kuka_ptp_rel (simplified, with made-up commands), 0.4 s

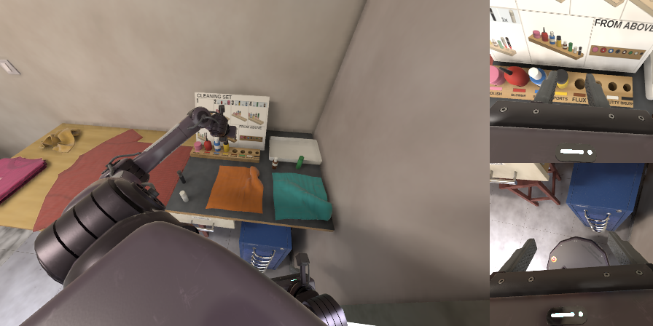R joints -43 2 -20 131 -36 -65 5, 242 27 46, 20 52 -83, 73 -65 -22, 110. L joints 11 57 -1 92 -54 -50 -83, 570 521 149, 55 34 -76, 52 -85 -1, 43. Torso joints 841. Base. Head 38 48. Camera 113 52 670, 52 41 -75, 62 -79 0

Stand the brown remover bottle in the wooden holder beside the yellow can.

R: PTP_REL {A1 0.03, A2 0.41, A3 -0.34, A4 0.03, A5 0.57, A6 0.11, A7 -0.07}
L: PTP_REL {A1 6.75, A2 -6.23, A3 -10.83, A4 5.70, A5 5.30, A6 -12.40, A7 2.80}
L: GRIP(49.0)
